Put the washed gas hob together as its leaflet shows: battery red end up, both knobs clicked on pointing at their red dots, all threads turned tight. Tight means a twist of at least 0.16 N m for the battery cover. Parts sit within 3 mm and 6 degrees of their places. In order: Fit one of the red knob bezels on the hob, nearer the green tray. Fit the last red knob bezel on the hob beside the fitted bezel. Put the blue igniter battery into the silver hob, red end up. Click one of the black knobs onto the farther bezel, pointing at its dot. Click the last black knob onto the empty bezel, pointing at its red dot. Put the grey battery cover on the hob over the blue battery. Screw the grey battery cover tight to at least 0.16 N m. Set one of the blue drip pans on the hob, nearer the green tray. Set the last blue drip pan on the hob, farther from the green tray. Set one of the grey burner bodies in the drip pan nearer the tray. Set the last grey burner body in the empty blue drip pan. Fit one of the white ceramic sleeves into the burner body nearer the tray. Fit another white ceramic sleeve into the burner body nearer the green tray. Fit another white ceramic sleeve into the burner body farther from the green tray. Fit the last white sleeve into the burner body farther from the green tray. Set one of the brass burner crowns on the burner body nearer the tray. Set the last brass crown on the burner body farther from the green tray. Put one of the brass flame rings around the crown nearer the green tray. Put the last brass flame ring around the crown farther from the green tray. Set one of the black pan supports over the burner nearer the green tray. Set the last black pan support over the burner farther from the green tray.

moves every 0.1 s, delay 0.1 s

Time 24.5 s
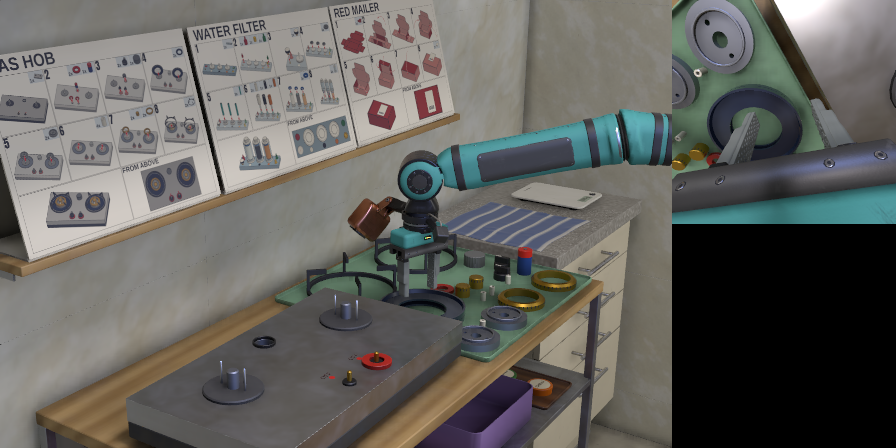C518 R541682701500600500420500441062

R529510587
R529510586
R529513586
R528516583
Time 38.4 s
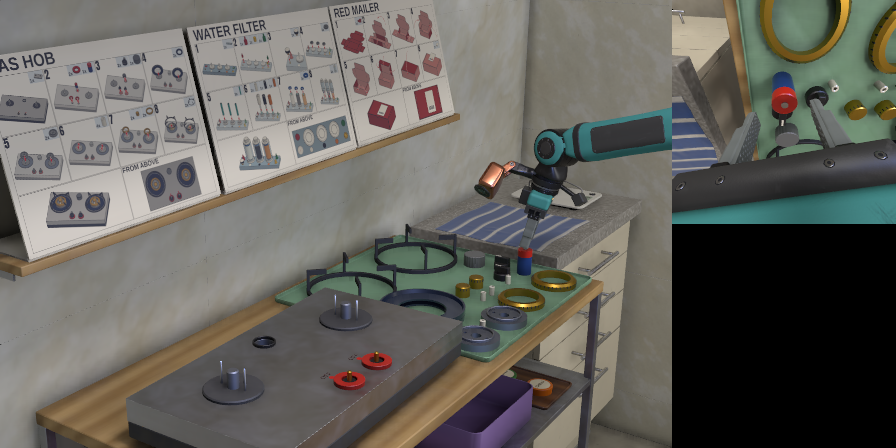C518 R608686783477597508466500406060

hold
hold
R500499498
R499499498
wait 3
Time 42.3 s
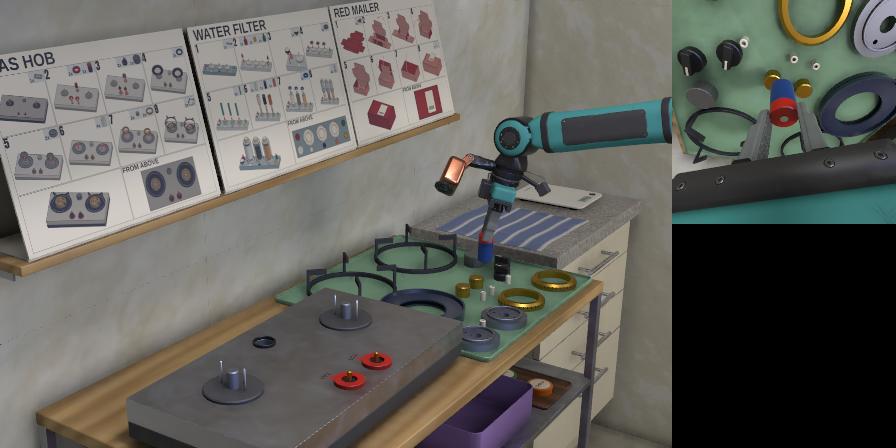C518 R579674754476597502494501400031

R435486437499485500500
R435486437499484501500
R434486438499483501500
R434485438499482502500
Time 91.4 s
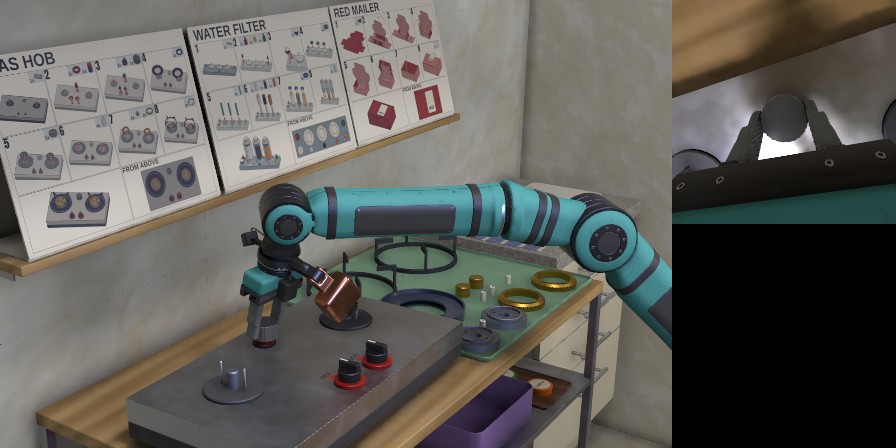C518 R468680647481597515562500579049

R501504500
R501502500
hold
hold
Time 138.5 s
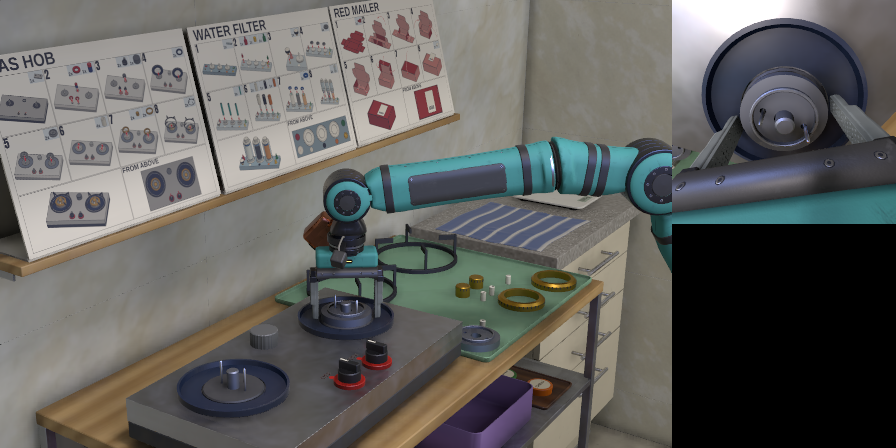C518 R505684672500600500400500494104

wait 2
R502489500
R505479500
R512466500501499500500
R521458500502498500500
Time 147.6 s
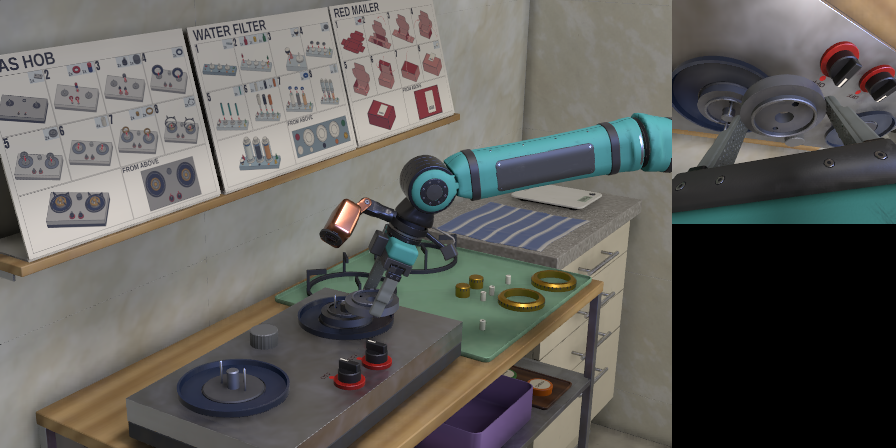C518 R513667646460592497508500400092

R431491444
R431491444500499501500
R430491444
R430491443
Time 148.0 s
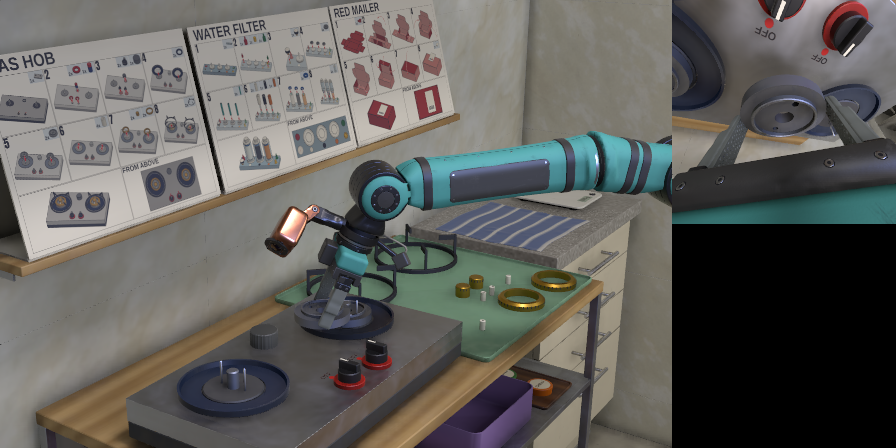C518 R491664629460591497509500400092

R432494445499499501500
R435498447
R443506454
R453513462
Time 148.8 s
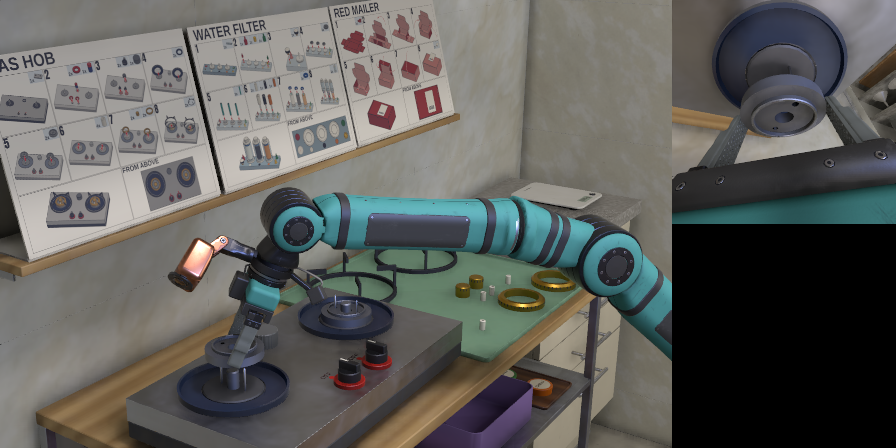C518 R459669603459591496510500401092

hold
hold
hold
hold
hold
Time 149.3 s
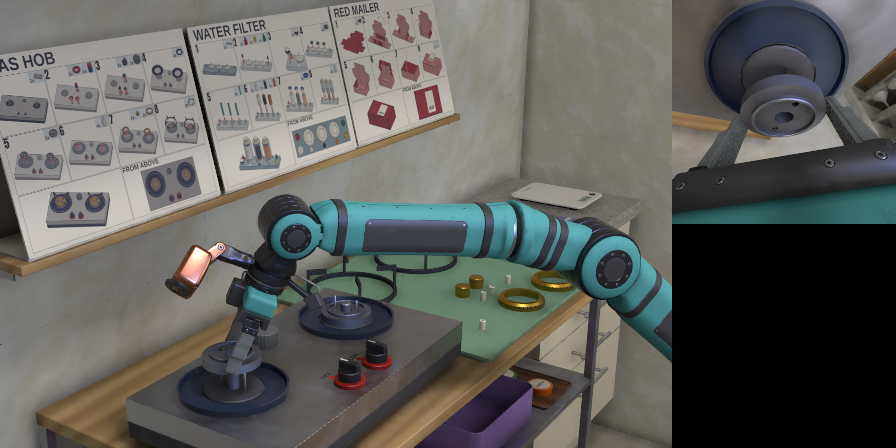C518 R458671603459591496510500401092

hold
R502497501
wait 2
R502498501
R502501501
R502503502
R502505501
R502505501
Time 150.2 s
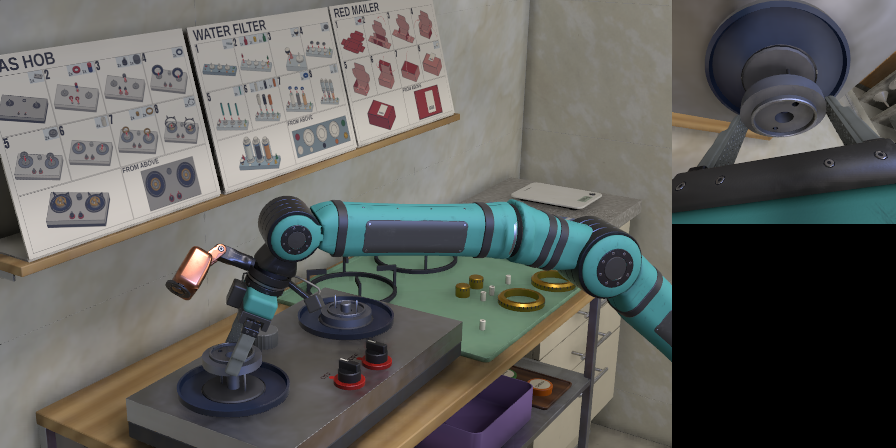C518 R458672603459591496510500401092

R502505501
R502505501
R501505501
R501505500
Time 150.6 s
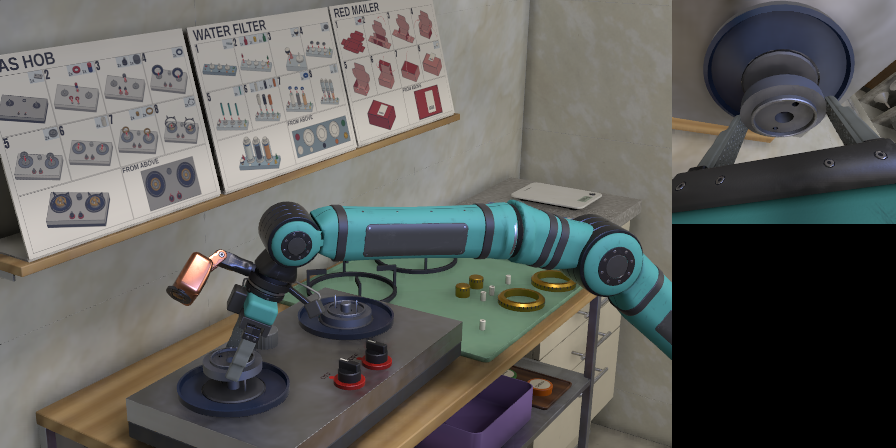C518 R458674603459591496510500401092

R501505500
R502505500
R502505500
R502506500
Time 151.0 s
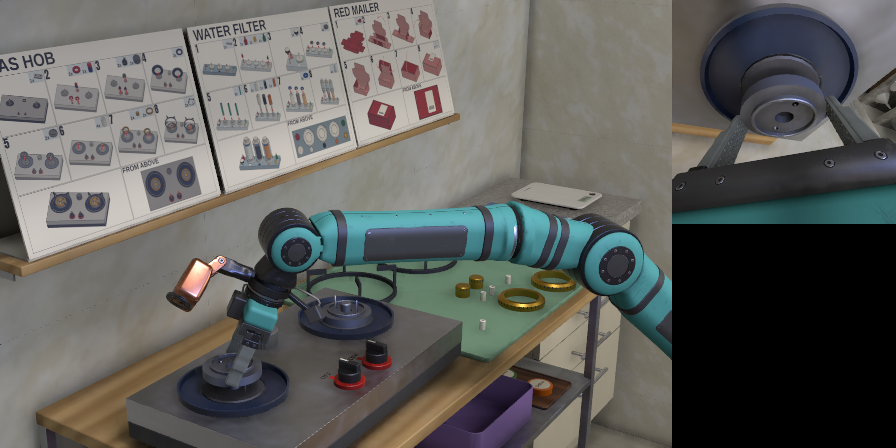C518 R458677603459591496510500401092

R502506500
R501506501
R501505501
R501505501
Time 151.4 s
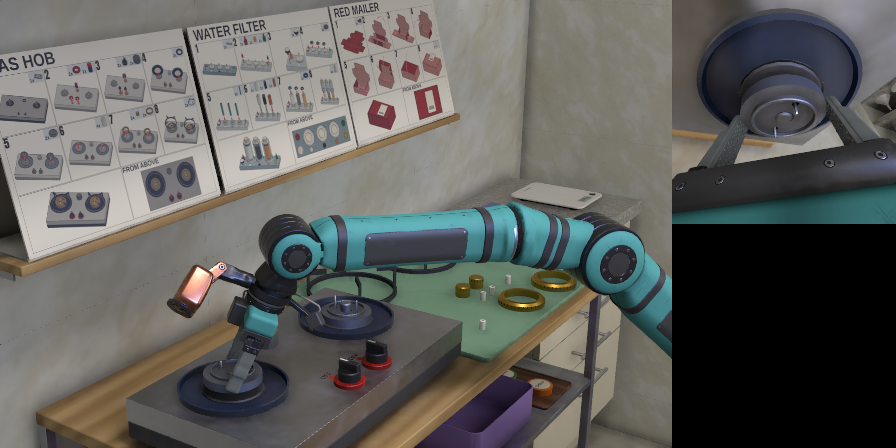C518 R458679603459591496510500401092

R502506500
R502505500
R502504500
hold
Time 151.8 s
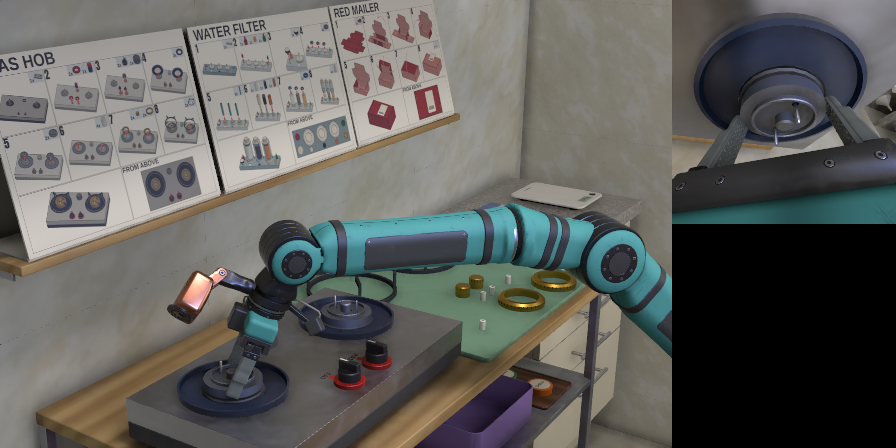C518 R458682603459591496510500401092

hold
hold
hold
R501498501500500500510
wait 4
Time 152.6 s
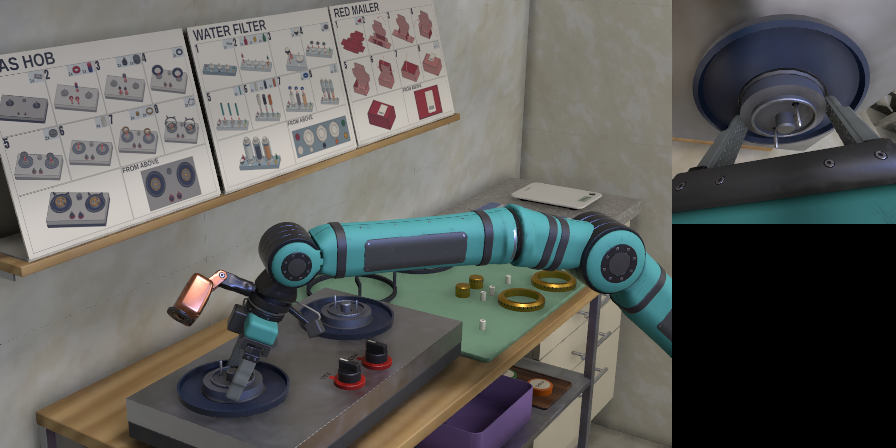C518 R458682603459591496510500401092

hold
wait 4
R502490500
R503481501
R509472504
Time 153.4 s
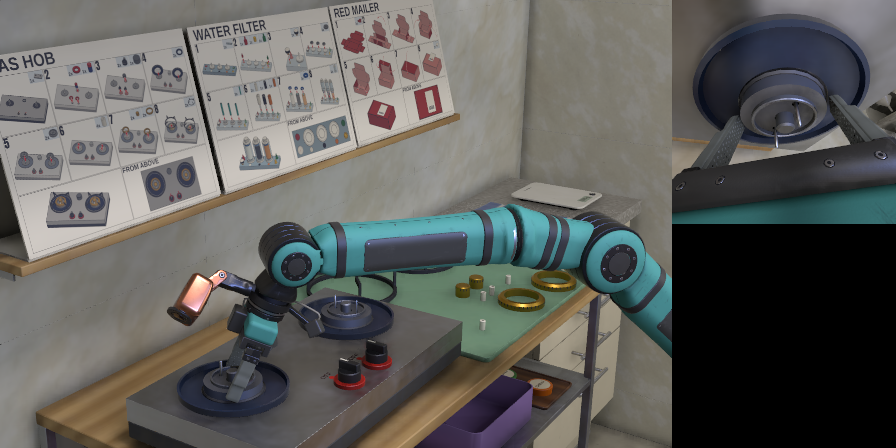C518 R458682603459591496510500401102

R517469509
R530471517501500499500
R544475524501500498500
R558482532501500496500
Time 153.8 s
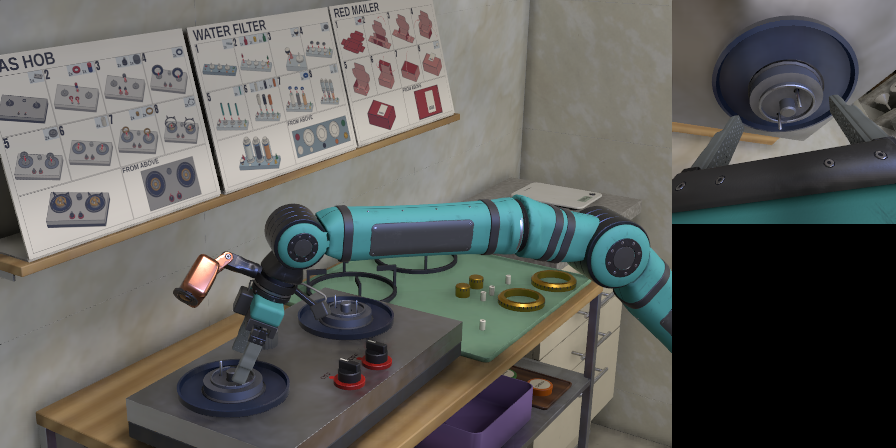C518 R462674605459591496510500401102

R568488538500500495500
R574494542500500494500
R577498544501500493500
R577500546501500493500
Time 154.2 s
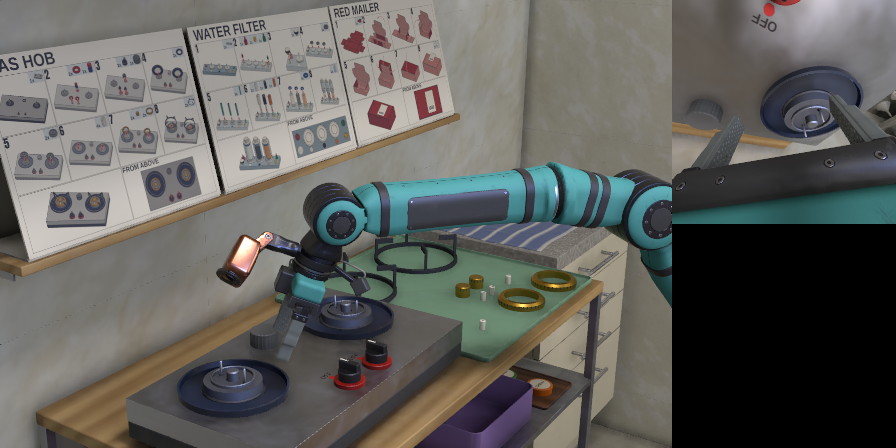C518 R480670616463593496510500401102

R577501548501500492500
R576502549501500492500
R575503550501500492500
R573504552501500492500
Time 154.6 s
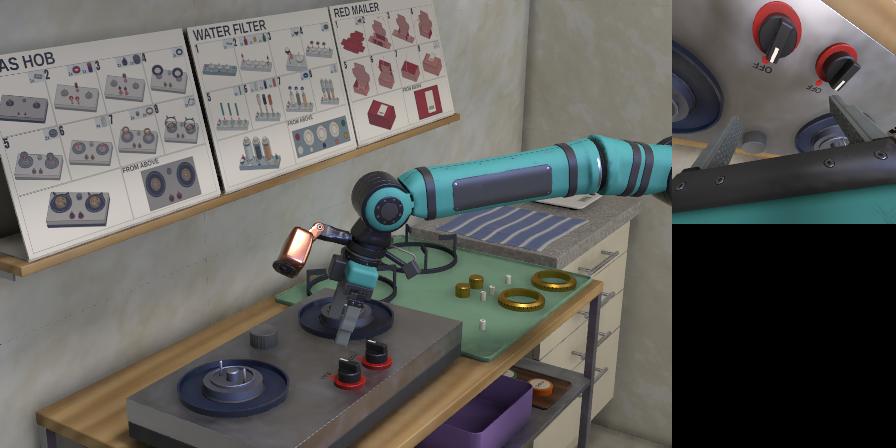C518 R503671630470595497510500401102

R572505554501500491500
R570507556501500491500
R568508558501500491500
R565510561501500492500
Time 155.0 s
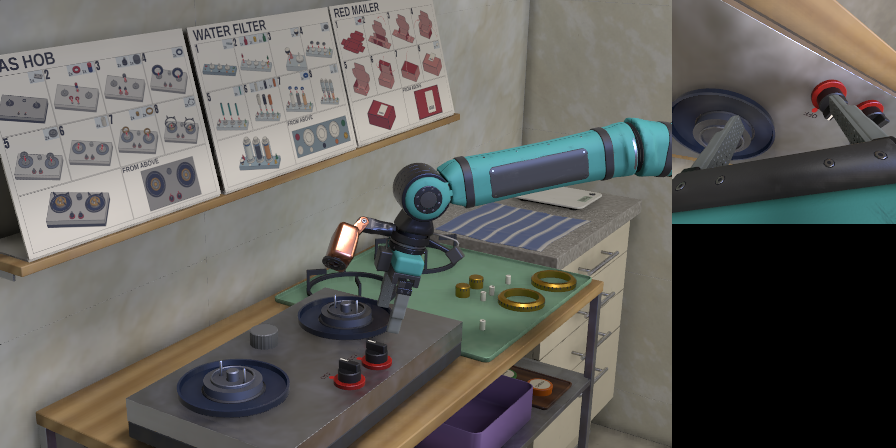C518 R525673646478598498510500401102

R563511563501500492500
R560513566501500492500
R557515567501500492500
R554517569501500492500
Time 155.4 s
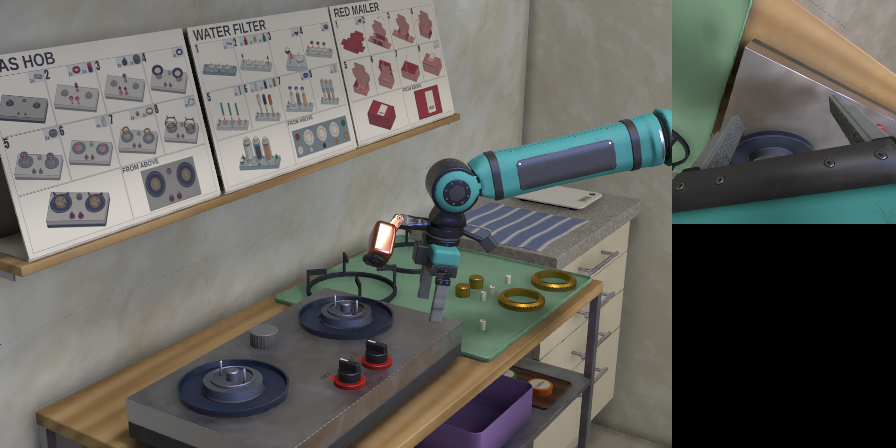C518 R544677665486599498510500401102

R552518570501500492500
R550521569502500493500
R548524567502500493500
R542528559
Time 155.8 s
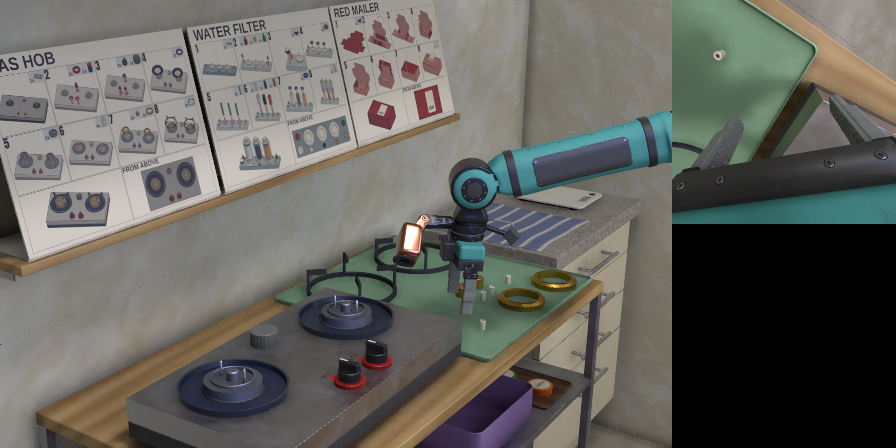C518 R560682685494600499511499401102

R535531549501501495500
R524532535
R515529522
R508520511
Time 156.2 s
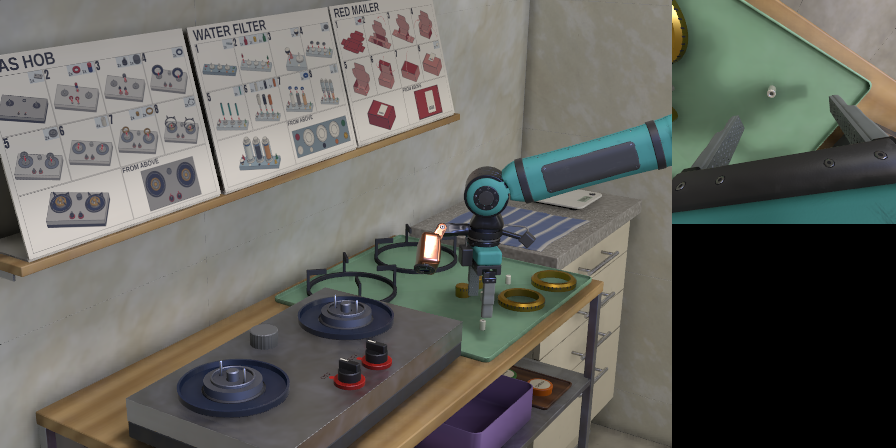C518 R572692702499600500510500400102

R504511505
hold
hold
hold
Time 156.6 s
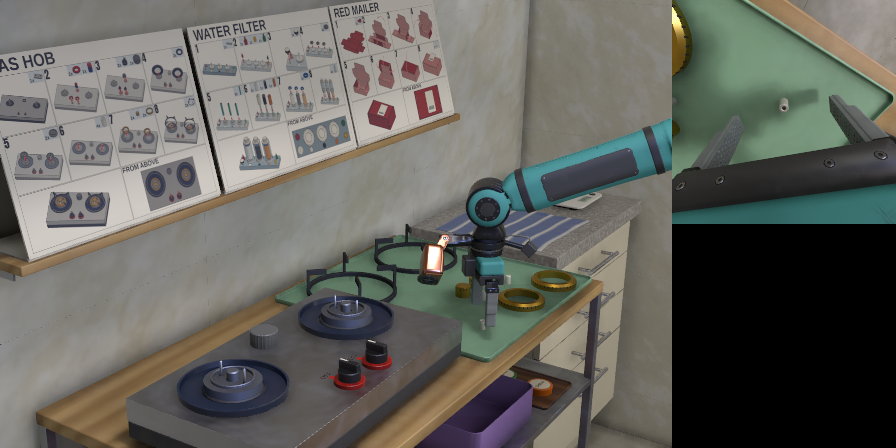C518 R573697704500600500510500400102

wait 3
R500499500
hold
hold
R501506499500500500460
R501512499500500500460
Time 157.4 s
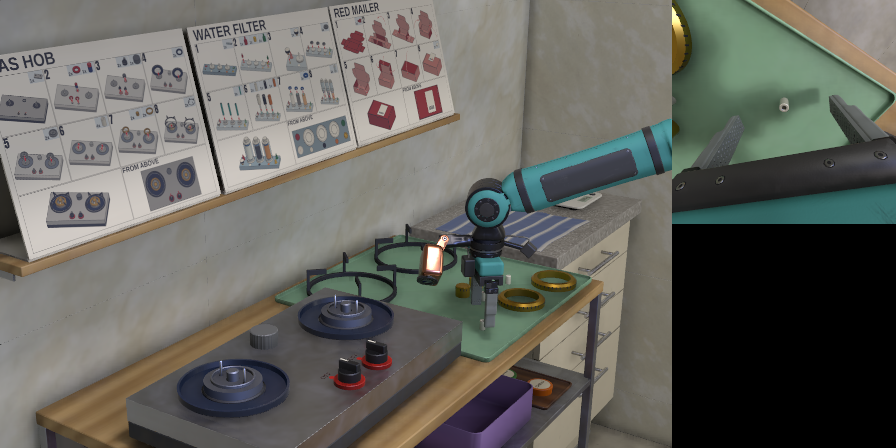C518 R573697704500600500510500400101

R501516499500500500460
R501516500500500500460
R501511500500500500472
hold
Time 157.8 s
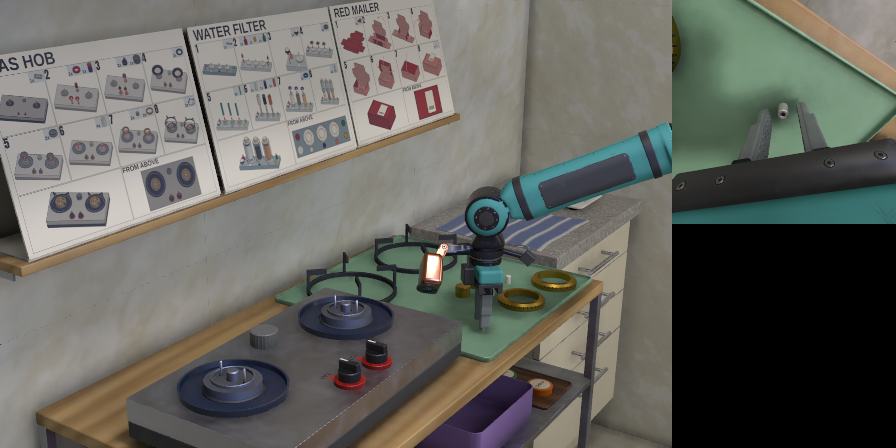C518 R573702704500600500510500400024

hold
hold
hold
R501499500500500500476
hold
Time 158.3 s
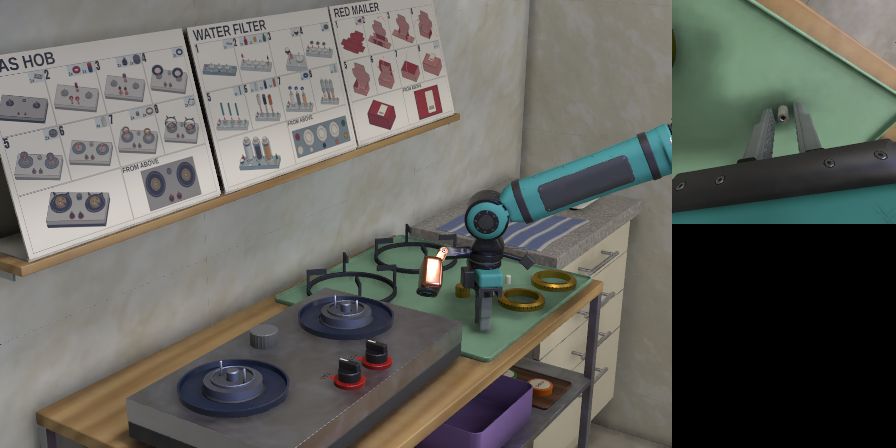C518 R573703704500600500510500400024

hold
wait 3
R499491499
R495483497
R486474492500502501500
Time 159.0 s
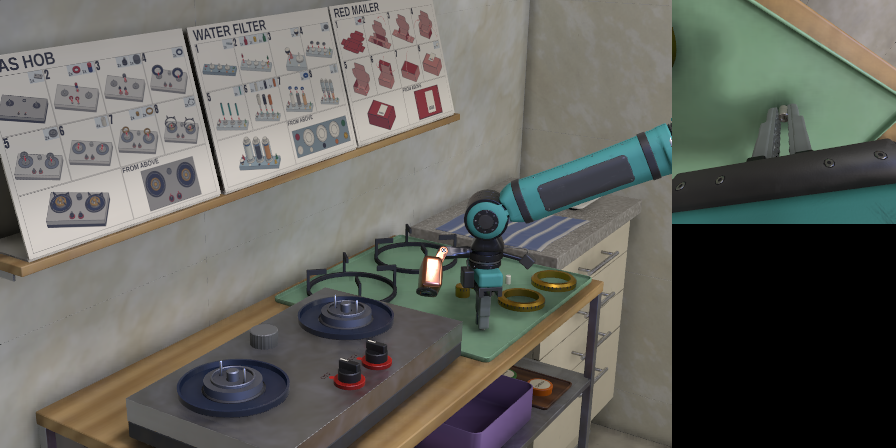C518 R573702704500600500510500400011

R476468486500505500500
R463465479500510500500
R452462473500515500500
R443462468500520500500
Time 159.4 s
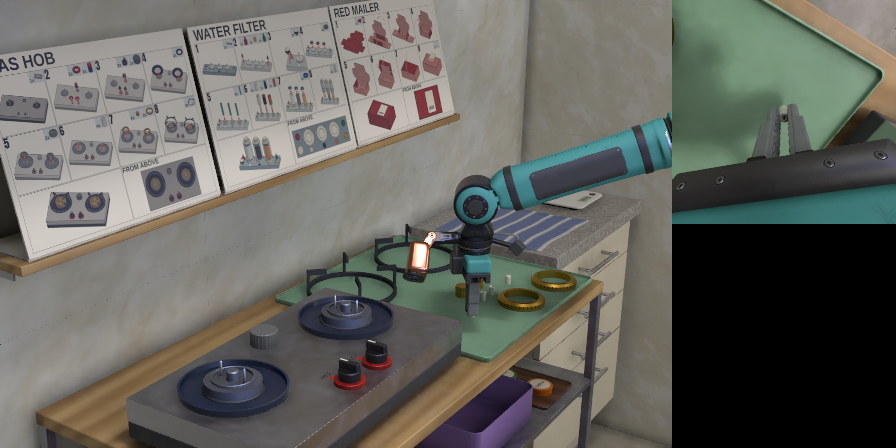C518 R565693700500600500504500400011

R438464465500523501500
R435465463500525501500
R434467462500526501500
R434468462500526500500
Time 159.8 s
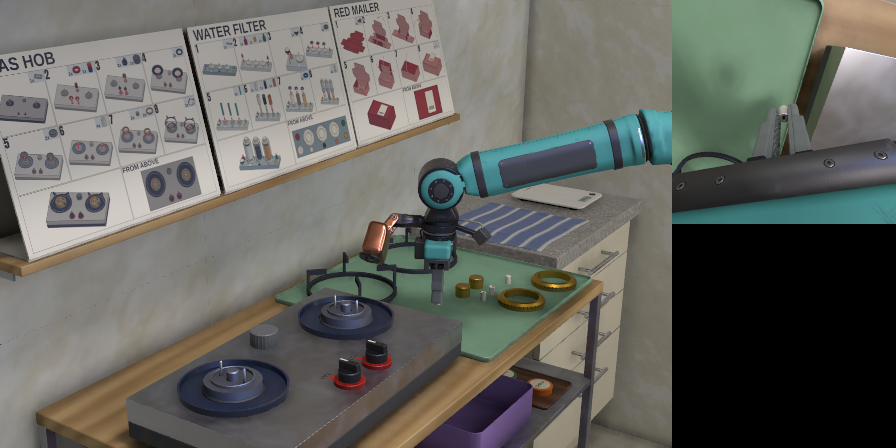C518 R546682689500600501480501402011

R434469462499525500500
R436471464499523501500
R439474466499521501500
R446480470500517501500
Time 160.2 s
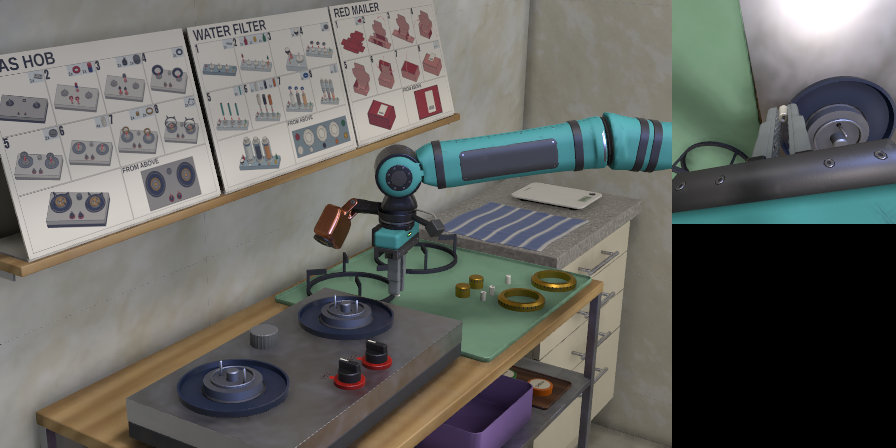C518 R523672677500600500453500412011

R454486474500513500500
R466495481500508500500
R477501487
R488504492
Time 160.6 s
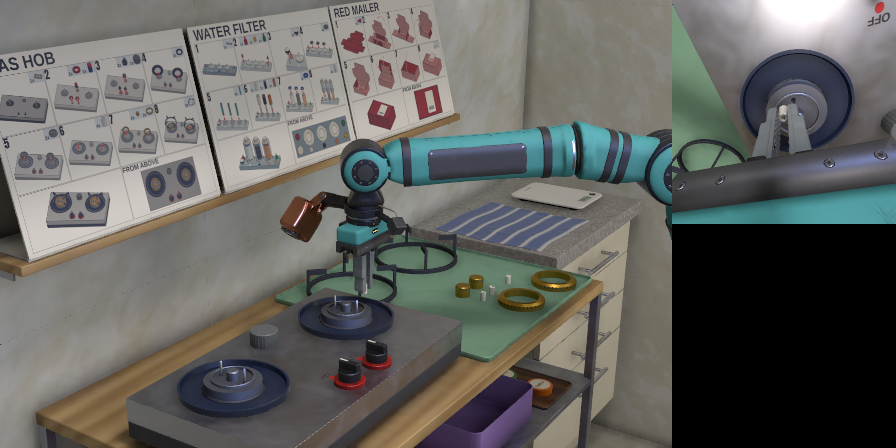C518 R511670670500600500443501418011

hold
R499500499
hold
hold
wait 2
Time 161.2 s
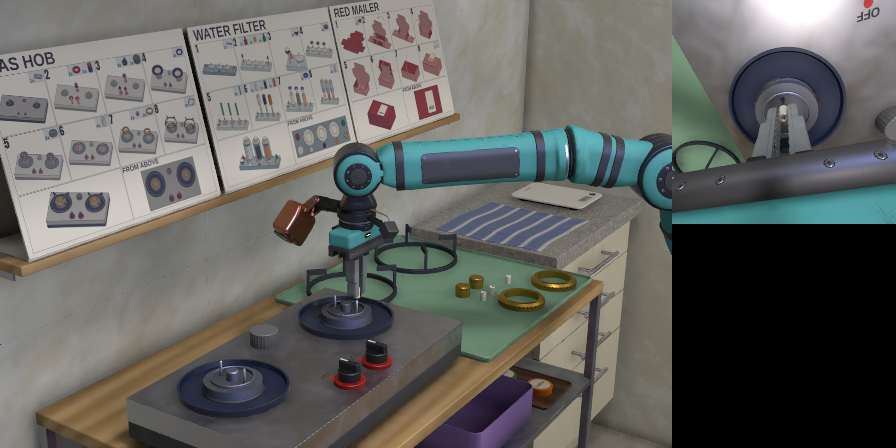C518 R509671669500600500443500418011

hold
R502498501
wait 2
R501500501
R501502501
R501504501
R501505501
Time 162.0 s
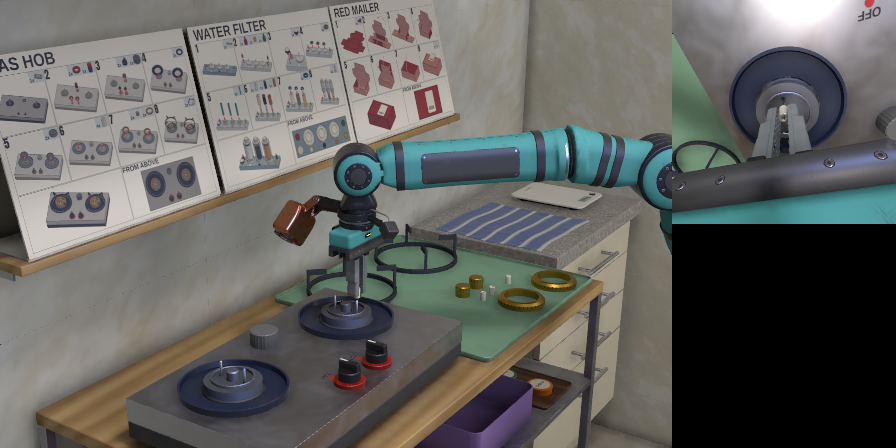C518 R509671669500600500443500418011

R502505501
R501505501
R501505500
R501505500
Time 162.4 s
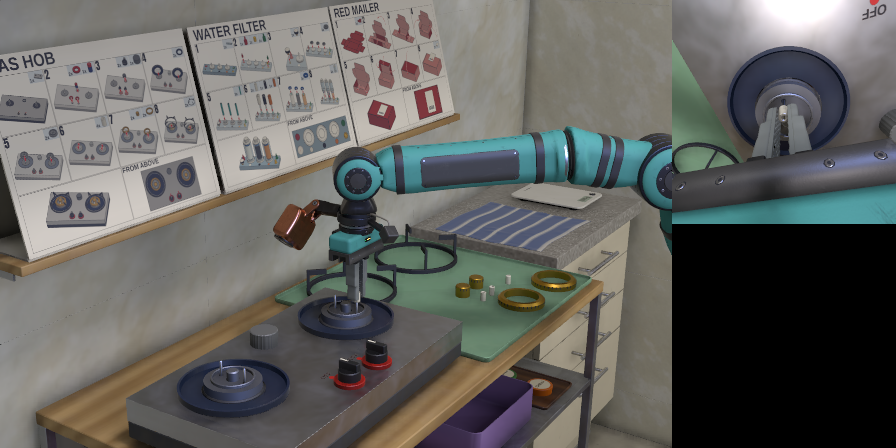C518 R509673669500600500443500418011

R501506500
R502506500
R502506500
R502505500
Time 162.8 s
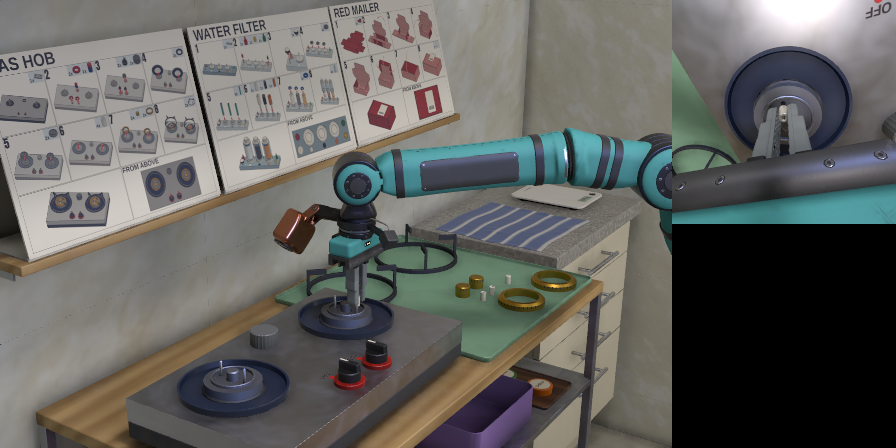C518 R509675669500600500443500418011

R501505500
R501505501
R501505501
R501504501
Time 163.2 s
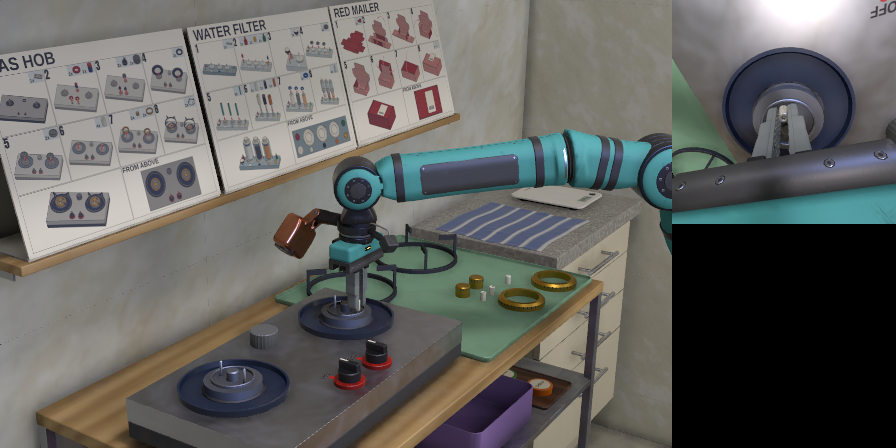C518 R509677669500600500443500418011

hold
hold
hold
R502499500500500500511
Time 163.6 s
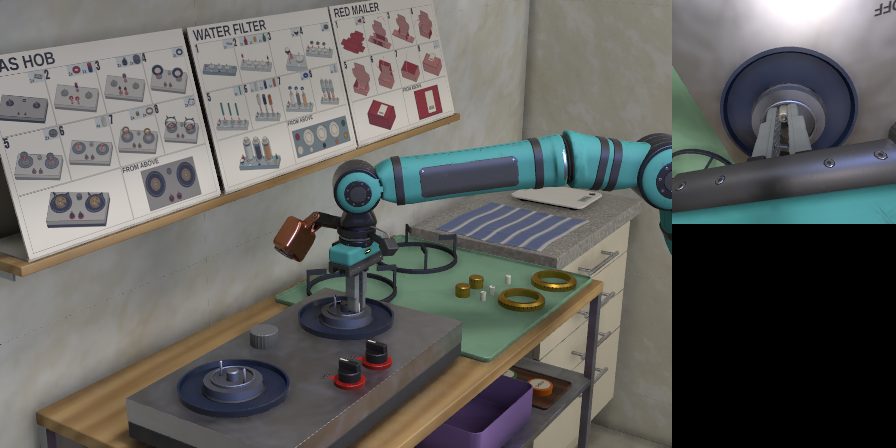C518 R509679669500600500443500418011

hold
hold
hold
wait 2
R501490500
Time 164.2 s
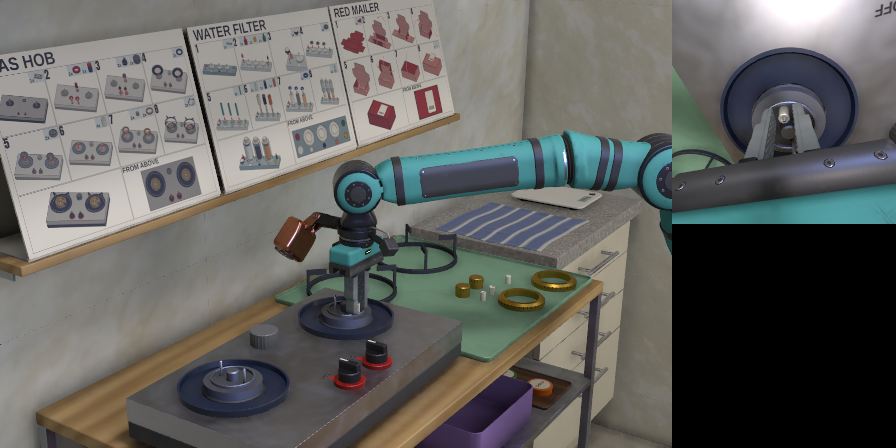C518 R509679669500600500443500418022

R501480501
R503472503
R507470507
R516476515500499500500
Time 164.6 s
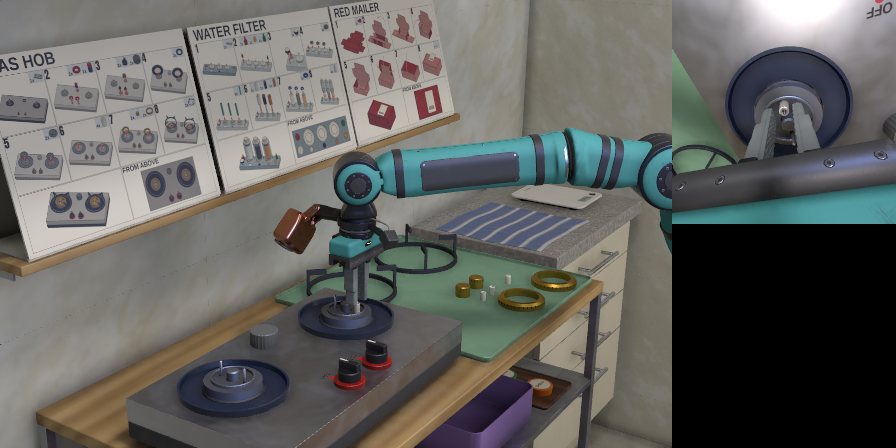C518 R510673670500600500443500418022

R524486524500498500500
R536499536500496500500
R545509545500494500500
R552517554500492500500
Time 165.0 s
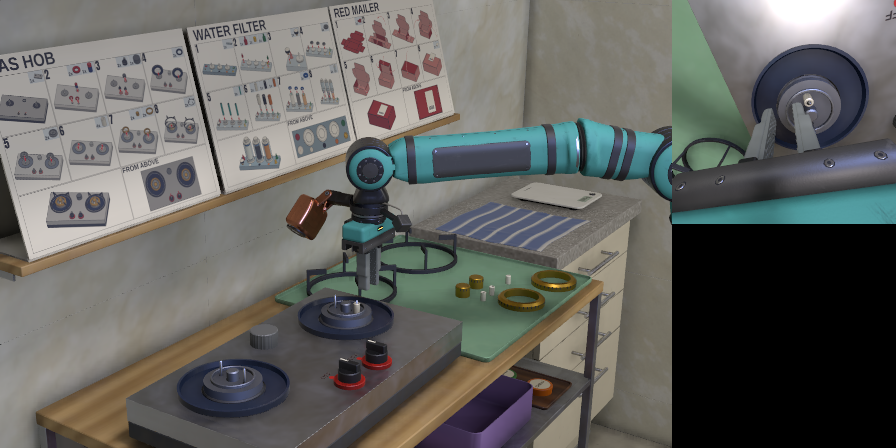C518 R517670677500600500444500417022

R557521558500491500500
R560524562500490501500
R561525563500489500500
R562525563500488500500
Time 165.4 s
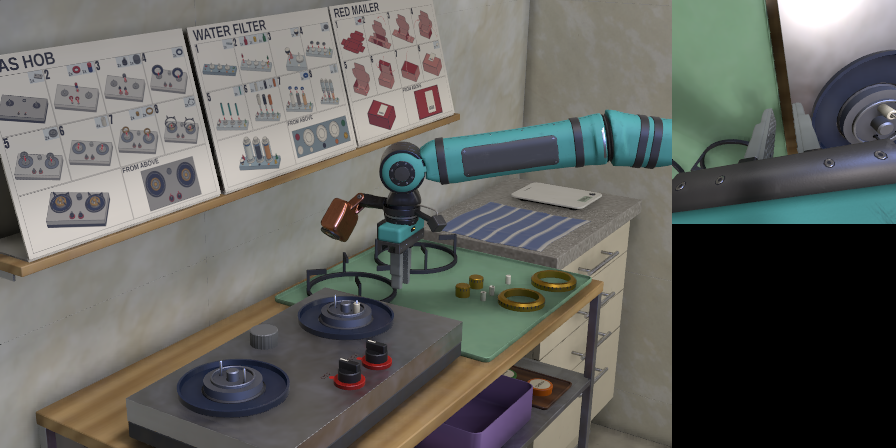C518 R533677694500600500453500412022

R562525563501488500500
R562525563501488500500
R562525563501488500500
R561525562500489500500
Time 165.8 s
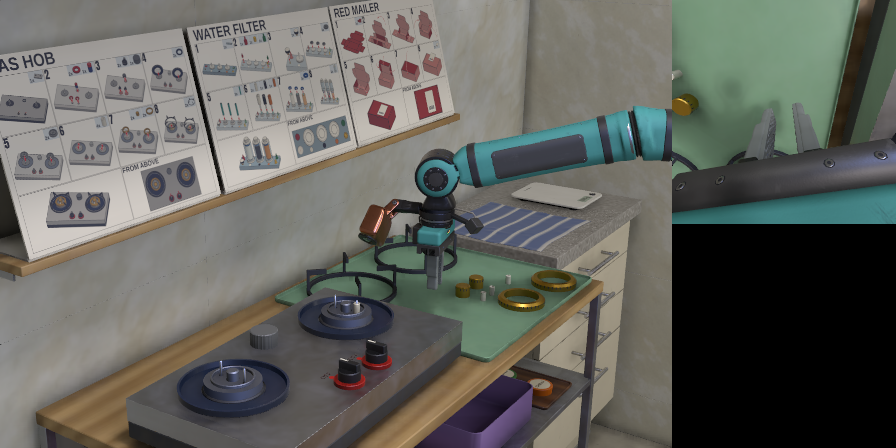C518 R552685714500600500464500407022

R560525561500490500500
R556522557501492500500
R550520551501493500500
R540516541
